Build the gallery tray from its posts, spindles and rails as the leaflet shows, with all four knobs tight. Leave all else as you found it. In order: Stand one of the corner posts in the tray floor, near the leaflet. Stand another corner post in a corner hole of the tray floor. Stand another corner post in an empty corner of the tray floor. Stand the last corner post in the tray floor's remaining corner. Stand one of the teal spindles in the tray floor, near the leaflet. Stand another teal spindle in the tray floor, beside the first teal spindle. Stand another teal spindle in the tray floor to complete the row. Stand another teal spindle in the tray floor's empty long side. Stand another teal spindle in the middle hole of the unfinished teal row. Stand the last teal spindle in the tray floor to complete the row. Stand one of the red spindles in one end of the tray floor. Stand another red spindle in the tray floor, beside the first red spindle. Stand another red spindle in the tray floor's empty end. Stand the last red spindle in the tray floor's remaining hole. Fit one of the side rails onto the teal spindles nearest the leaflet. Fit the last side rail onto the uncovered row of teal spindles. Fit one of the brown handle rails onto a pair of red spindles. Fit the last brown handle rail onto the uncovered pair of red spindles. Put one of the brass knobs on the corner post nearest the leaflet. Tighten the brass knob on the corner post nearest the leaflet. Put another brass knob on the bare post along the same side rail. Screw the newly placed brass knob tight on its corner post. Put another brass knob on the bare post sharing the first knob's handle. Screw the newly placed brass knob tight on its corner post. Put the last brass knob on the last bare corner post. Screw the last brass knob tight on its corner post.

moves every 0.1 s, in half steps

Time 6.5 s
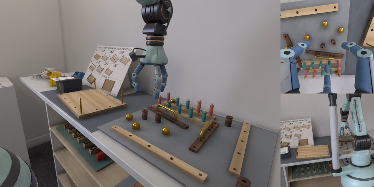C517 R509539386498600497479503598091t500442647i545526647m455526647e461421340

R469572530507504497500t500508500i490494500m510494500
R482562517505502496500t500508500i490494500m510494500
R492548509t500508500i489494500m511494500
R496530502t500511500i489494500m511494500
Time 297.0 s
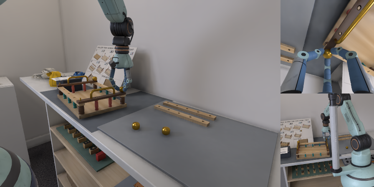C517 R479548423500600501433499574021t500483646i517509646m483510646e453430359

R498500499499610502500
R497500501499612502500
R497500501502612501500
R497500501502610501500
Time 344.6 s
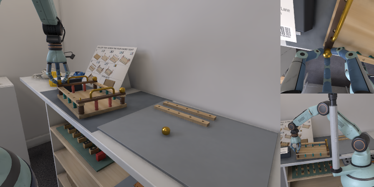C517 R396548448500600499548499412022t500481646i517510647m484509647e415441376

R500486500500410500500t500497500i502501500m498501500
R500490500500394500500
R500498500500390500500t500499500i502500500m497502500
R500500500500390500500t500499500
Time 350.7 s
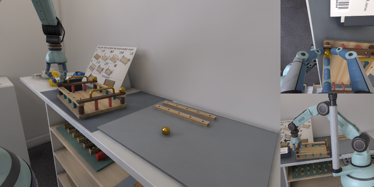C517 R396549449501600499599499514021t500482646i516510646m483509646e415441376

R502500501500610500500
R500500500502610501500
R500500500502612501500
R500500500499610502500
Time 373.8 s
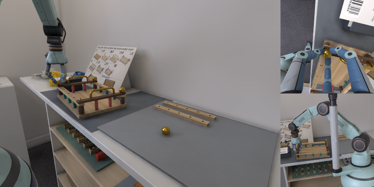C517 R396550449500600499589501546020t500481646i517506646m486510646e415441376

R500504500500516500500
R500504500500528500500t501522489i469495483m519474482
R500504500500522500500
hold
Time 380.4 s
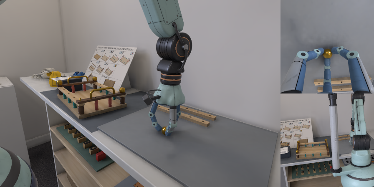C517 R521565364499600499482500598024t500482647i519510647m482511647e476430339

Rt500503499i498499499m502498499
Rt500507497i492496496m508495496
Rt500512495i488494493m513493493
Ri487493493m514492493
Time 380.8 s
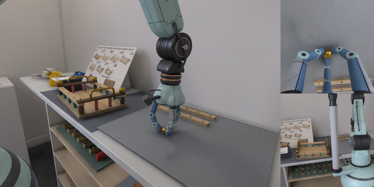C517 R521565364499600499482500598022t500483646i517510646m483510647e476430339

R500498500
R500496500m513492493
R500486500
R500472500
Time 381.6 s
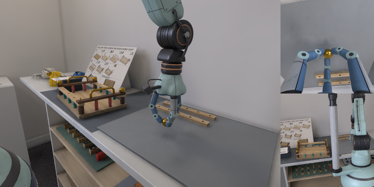C517 R521557364499600499482500598021t500483646i517510646m483510646e473426336

hold
hold
R488480504500488500500
R473460509500474500500m514493493
R446460518500448500500
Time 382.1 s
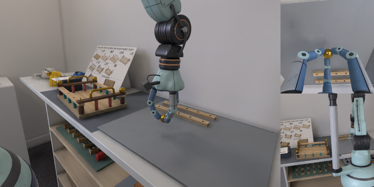C517 R519554365499600499476500597021t500483646i517510646m483510646e469423335

R424470528500426500500
R412480532500416500500
R412486532500414500500
R413488531500414500500
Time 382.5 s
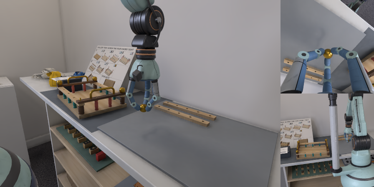C517 R500548372500600499423501564021t500483646i518509646m483510646e458417335

R413488531502414501500
R415488532501416503500
R412488532499414502500
R412488532499414502500
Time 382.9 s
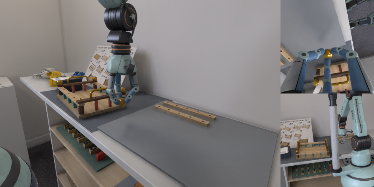C517 R481545379500600499400500504021t500483646i518509646m483510646e449414334

R413486533502416501500
R412486532501414503500
R412488532499414502500
R412488532499414502500
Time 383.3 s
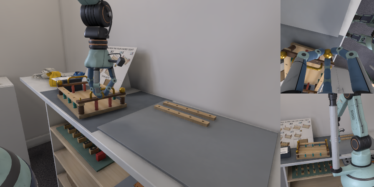C517 R464543385500600499414500449021t500483646i518509646m483510646e442412334

R416488530501418503500
R424492528501426503500
R436500524501436503500t500509496i487495494
R459510517501458503500
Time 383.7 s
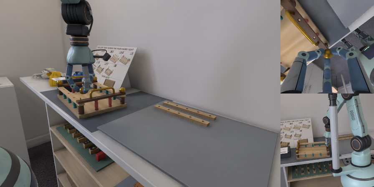C517 R445541392500600499463499407021t500483646i518509646m483510646e437412335

R479516511502480501500
R492512505
R498504499500498500500
hold
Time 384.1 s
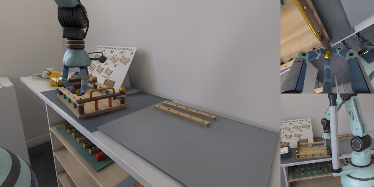C517 R442543394500600500472500404021t500483646i517510646m483510646e437413338

R500500500
hold
hold
R500506500
R500512500
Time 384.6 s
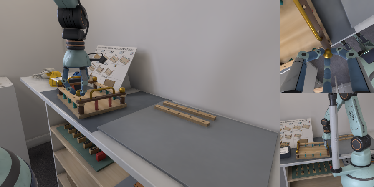C517 R442544393500600500472500404021t500483646i517510646m483510646e437413338

R500514500
R500512500
R501510498
R500510500
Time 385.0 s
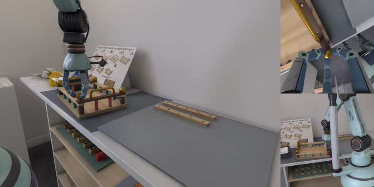C517 R442547393500600499472499404021t500483646i517510646m483510646e437414341

R500506500m514493492
hold
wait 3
Rt500508496i487495494m513494493
R500500500500508500500
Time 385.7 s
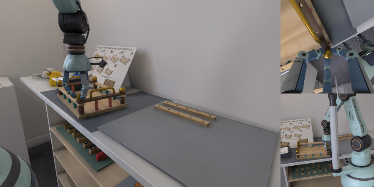C517 R442548393500600500472500404021t500483646i517510646m483510646e437414341

R501500498499546502500t500507497i488496495m513495494
R501500498501588503500m512495494
R501500498500608500500
R501500498500610500500i488497495
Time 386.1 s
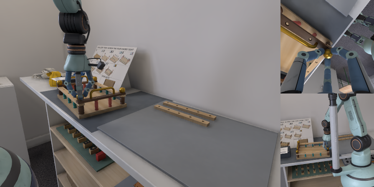C517 R443548393500600500426500433022t500483646i518509646m484511646e437414341

R499500497500612500500
R499500497499612502500
R498500499501610503500
R498500499502610501500
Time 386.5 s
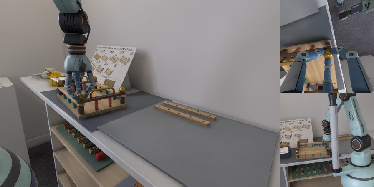C517 R443548393499600500401499510022t500483646i518509646m484511646e438414341

R498500499500612500500
R498500499500610500500
R497500501502612501500
R497500501501612503500
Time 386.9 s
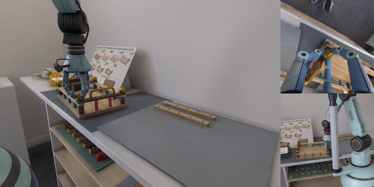C517 R443548393500600500433500574022t500483646i518509646m483511646e437414340

R497500501501610503500
R497500501500610500500
R496500502500610500500t500506497i488498495m511494494
R498500503502612501500
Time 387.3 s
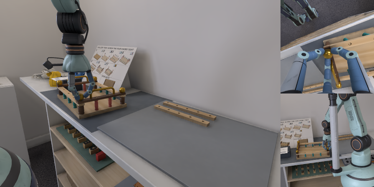C517 R442548392501600500520500598022t500483646i517509646m483511646e437414341

R498500503502612501500
R499500502502610501500
R501500503500610500500
R501500503499612502500
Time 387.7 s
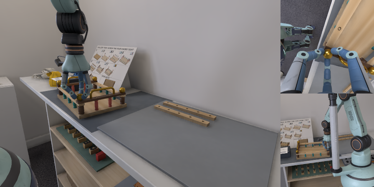C517 R442548393501600500586499551022t500483646i517510646m483510646e437414341

R501500503501612503500
R501500503502610501500
R501500503500610500500
R501500503500610500500
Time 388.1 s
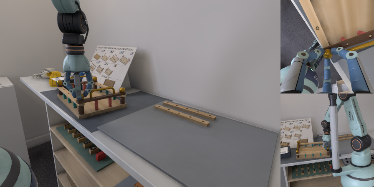C517 R442548393500600500595500469022t500483646i517510646m483510646e437414341

R502500501500610500500
R502500501499610502500
R500500500499612502500
R501500498500604500500
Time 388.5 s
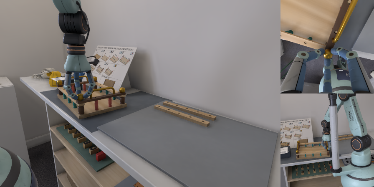C517 R442548394499600499541499409022t500483646i517510646m483511646e437415342

R501500498500564500500
R500498500500522500500
hold
hold
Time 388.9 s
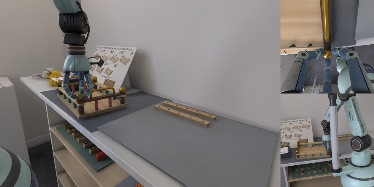C517 R442548394500600499513499401022t500483646i517510646m483511646e437415342

R498496499t500504499i491498496m509495496
R498494499500492500500t500501500i497499499m503498499
R500488500500454500500t500499500i501501500m499501500
R500486500500412500500t500498500i502501500m498502500
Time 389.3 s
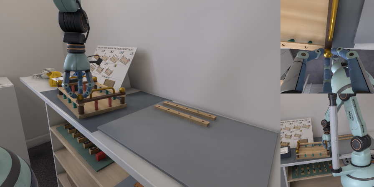C517 R442546394500600499537499407023t500482646i517510646m482511646e437414341

R500490500501394498500
R500498500501392498500t500496500i501500500m499500500
R501500498500390500500i501500500
R501500498498388499500t500497500m500499500
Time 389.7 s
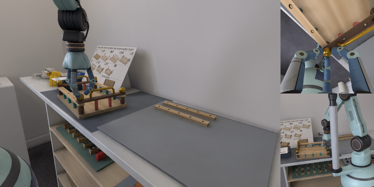C517 R442546393500600500593500464028t500479646i519511646m481512646e437414340

R500500500499390497500
R498500499500390500500i501501501m499500501
R498500499500390500500
R500500500500390500500
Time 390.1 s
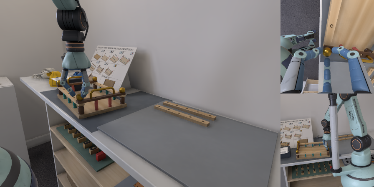C517 R442546393501600500589499546030t500478646i520512647m480512647e437413339

R500500500500388500500
R500500500500390500500
R500500500499390497500
R500500500499390497500
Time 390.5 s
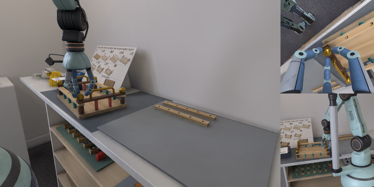C517 R442546393501600500526499597030t500478646i520512647m480512647e437413339

R500500500500390500500
R500500500500388500500
R501500498500390500500
R501500498500390500500
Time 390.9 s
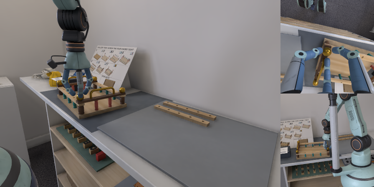C517 R442546393499600501445499584030t500478646i520512647m480512647e437413339

R500500500499390497500
R500500500499388497500
R500500500500390500500
R500500500500390500500
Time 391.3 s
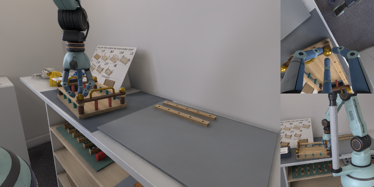C517 R442546393499600500403499526030t500478646i520512647m480512647e437413339

R500500500501388498500
R500500500501390498500
R500504500498390499500
R500508500498390499500
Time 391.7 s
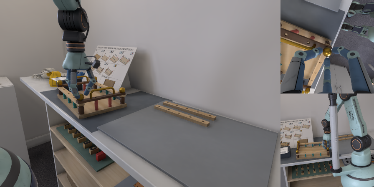C517 R442546393499600500416499445030t500478646i520512647m480512647e437414340

R500510500500388500500
R501510498501396498500
R501506498501438498500
R500502500500476500500
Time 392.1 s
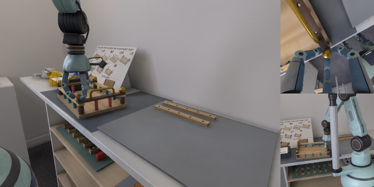C517 R442548393500600499471500404030t500478646i520512647m480512647e437414341

hold
hold
Rt500505500i495497500m505497500
hold
Rm505497499
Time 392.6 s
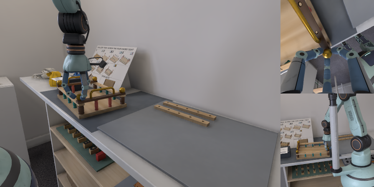C517 R442548393500600499473499404026t500479647i519511647m481511647e437414341

Rt500501499i498499499m502499499
Rt500504498i494497497m506497497
Rt500507497i490494495m510494495
R500500500500508500500t500510496i488493494m512493494
R500500500500548500500
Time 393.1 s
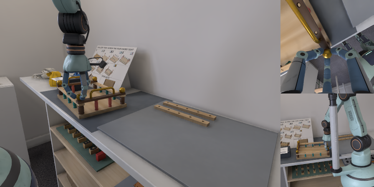C517 R442548393500600499465499406022t500481646i517509647m484510647e437414341

R500500500500588500500
R500500500500606500500
R500500500501610503500
R500500500501610503500
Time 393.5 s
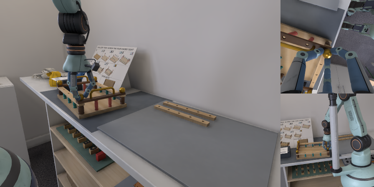C517 R442548393499600500409499459022t500481646i517509647m484510647e437414341

R500500500500612500500
R500500500500612500500
R500500500500610500500
R500500500499610502500
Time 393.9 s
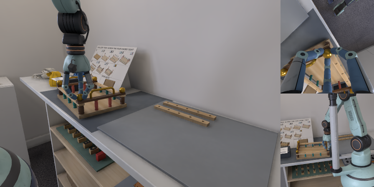C517 R442548393500600500408500540022t500481646i517509647m484510647e437414341

R500500500501610503500m511492494
R500500500502612501500
R500500500500612500500
R500500500500610500500
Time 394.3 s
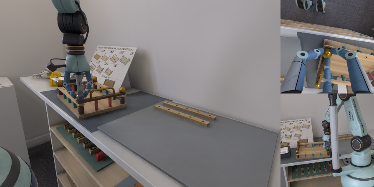C517 R442548393500600500469500595022t500481646i517509647m484510647e437414341

R500500500502610501500
R500500500502610501500i488495494m509491494
R500500500499610502500t500508497i489495495m509492495
R500500500499610502500t500509496i488495494m510492494
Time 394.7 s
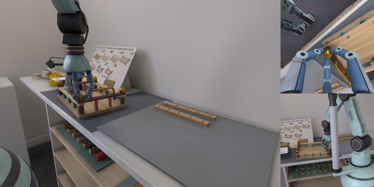C517 R442548393501600500549500587022t500481646i516510647m483509647e437414341

R500500500502610501500
R500500500502612501500
R500500500500612500500i489494495
R500500500499610502500
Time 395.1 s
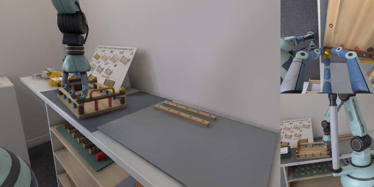C517 R442548393501600499598499521022t500481646i516510646m483509646e437414341

R501498498502610501500
R501498498502610501500
R500500500500610500500
R500500500499612502500
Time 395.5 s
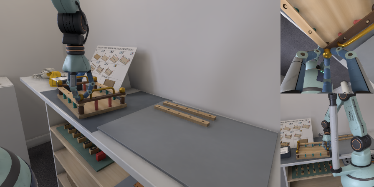C517 R442548393501600500587499451022t500481646i517509647m483509646e437414341

R500500500499610502500
R500500500500610500500
R500500500500602500500
R500500500500564500500
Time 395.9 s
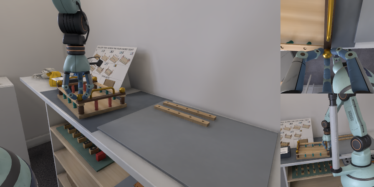C517 R442548393500600499518499402022t500481646i516509647m483509646e437414341

R500500500500522500500
hold
hold
R500496500500500500500t500504499i494497498m505496498
R500492500500494500500t500501500i500500501m501500500
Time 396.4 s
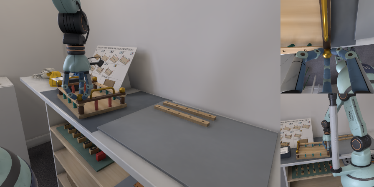C517 R442548393500600499515499401023t500481647i516510647m483509647e437414341

R500488500500454500500t500498500i502501500m498501500
R500486500500412500500t500497499i502501499m498501499
R500492500500394500500i502501499
R500498500500390500500t500498500i503501500m498501500
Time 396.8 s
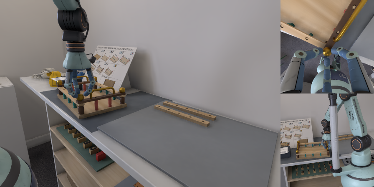C517 R442546393500600499571500430027t500478646i518511647m481510646e437414340

R500500500500388500500i502501500
R500500500501390498500m499501501
R500500500501390498500
R500500500498390499500m500501500
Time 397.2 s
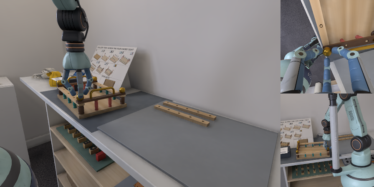C517 R442546393501600500600499495030t500477646i520511647m480511647e437413339

R500500500498390499500
R500500500500390500500
R500500500500388500500
R500500500500390500500
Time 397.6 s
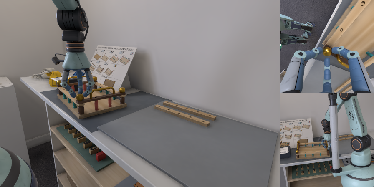C517 R442546393500600500562500578030t500477646i520511647m480511646e437413339

R500500500500390500500
R500500500501388498500
R500500500501390498500
R501500498498390499500
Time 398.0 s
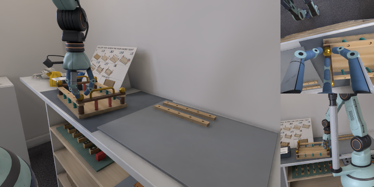C517 R442546393500600501484499599030t500477646i520511647m480511646e437413339

R501500498498390499500
R500500500500388500500
R500500500501390498500
R500500500501390498500
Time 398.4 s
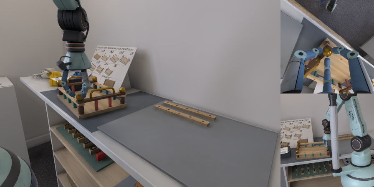C517 R442546393500600501416499554030t500477646i520511647m480512646e437413339

R500500500498390499500
R502500501498390499500
R499500502501390498500
R500502500501390498500
